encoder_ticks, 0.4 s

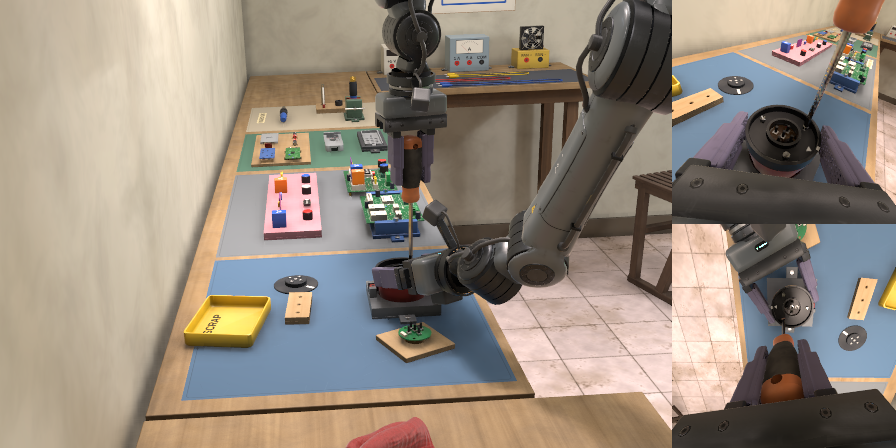R joints 85 -2 -130 99 -52 -11 -91, 328 0 200, 1 -2 -100, 98 18 1, 33. L joints 21 28 -99 62 28 26 -137, 342 30 59, 42 -85 -32, -89 -45 1, 81. Torso joints 669. Base. Camera 506 1176 544, -5 -94 -33, -100 7 -4
3020,2026,572,3176,1452,1926,1008,33,2289,2367,927,2751,2363,2341,487,81,669,0,0,2048

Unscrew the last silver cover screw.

3021,2040,584,3192,1443,1911,680,20,2289,2367,927,2752,2364,2339,486,72,669,0,0,2048
